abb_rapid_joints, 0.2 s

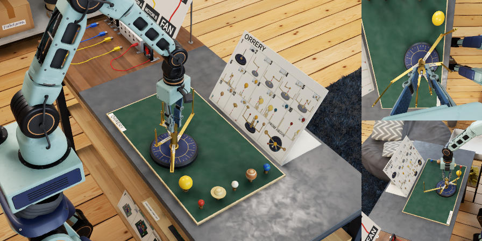R joints 4 24 -2 118 1 37 -111, 448 -38 142, 0 0 -100, -97 -25 0, 22. Torso joints 410. Base. Camera -186 -1033 1242, 41 61 -68, 84 -55 1
MoveAbsJ [3.6,24.3,-1.9,118.4,1.3,37.3,-110.8], vmax, fine, tool0;
g_MoveTo 22.1;
Set_torso [410.5];
Set_base [0.0,0.0,0.0];

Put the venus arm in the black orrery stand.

MoveAbsJ [3.7,25.9,-1.7,118.6,1.2,35.5,-110.7], vmax, fine, tool0;
g_MoveTo 0.2;
Set_base [0.0,-0.1,0.0];
